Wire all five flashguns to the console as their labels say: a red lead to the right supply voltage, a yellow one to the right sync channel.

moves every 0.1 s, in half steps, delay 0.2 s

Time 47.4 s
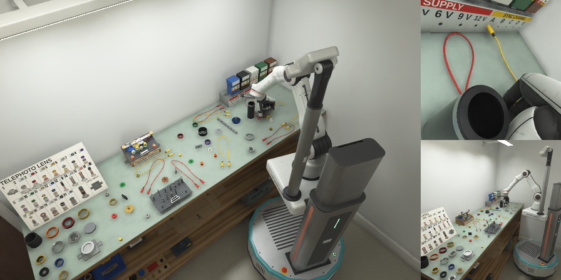C545 R573820619505598481548514587000t524552655i526580656m509561592r486558582l470558574e590681531

R541446511485480503500t501507496i501494497m500502498r500502498
R547452513481474503500t501506497i501495498
R546458515480468506500t501507497i501494497r499502499
R541462519483464507500t501508496i501493496
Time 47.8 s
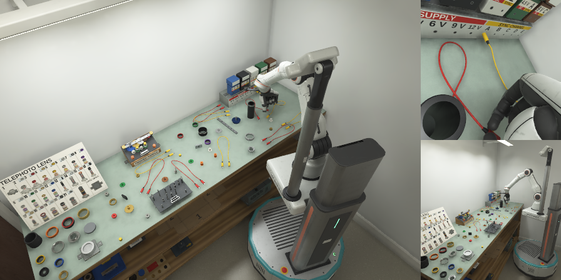C545 R582808621508595471532526591000t524553654i526579656m509564589r486560580l469560572e597678528

R533460521487460509500t501509496i501492496
R521460525491458508500t502510495i502491495
R511460528495456511500i502491495
R503462529498452511500
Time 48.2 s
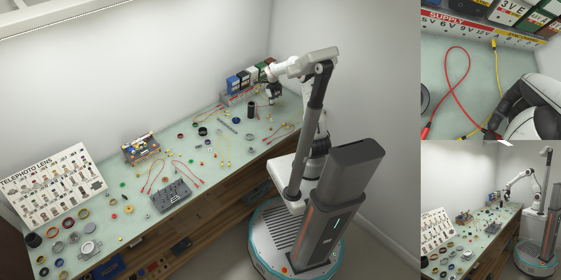C545 R588800625512593465506535594000t525553654i526579656m509564589r485561580l469560572e603677529

R504470528500450512500t501510495
R511480528502452511500
R521496522502452511500
R533514510503454512500
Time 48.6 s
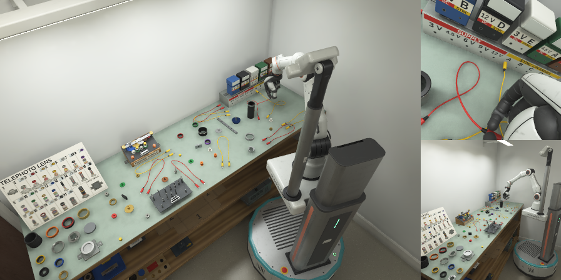C545 R589794632517594470469534589000t525553654i526579656m509564589r485561580l469560572e606678532

R539526498503456512500
R541530490506456513500
R539532486508456512500
R541532485510460512500
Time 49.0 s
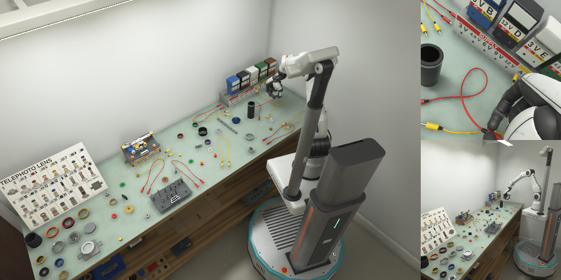C545 R597799634518596479437528573000t525553654i526579656m509564589r485561580l469560572e611680535

R539534484513462513500
R541536483516464513500
R543538481519466511500
R547542481521468510500
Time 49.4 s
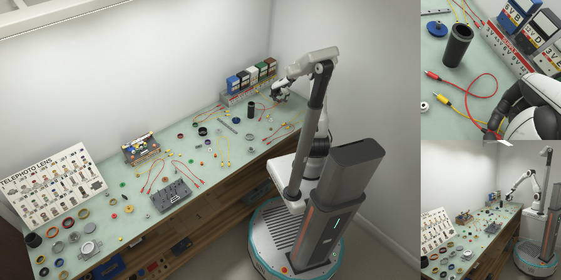C545 R606807631513599496415513551000t525553654i526579656m509564589r485561580l469560572e618681536

R546546482523474509500
R544550483522480507500
R533548485515486505500
R519542492
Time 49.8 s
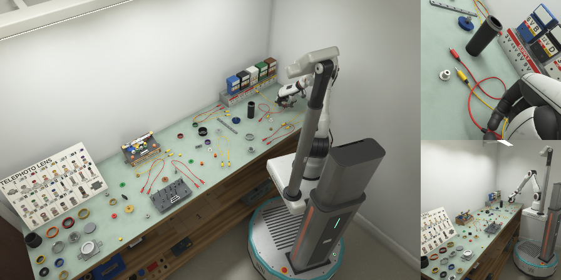C545 R615816629507599513407502537000t525553654i526579656m509564589r485561580l469560572e625684538

R507530496
R501512497
hold
hold
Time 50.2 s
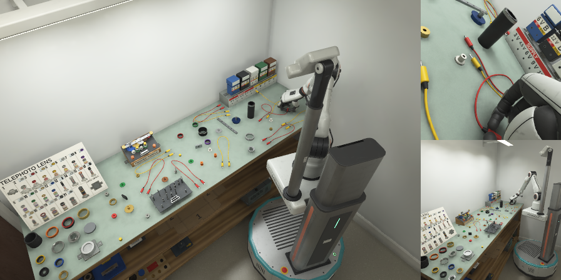C545 R617823628505599515406500534000t525553654i526579656m509564589r485561580l469560572e627686541

R499498498
hold
hold
hold
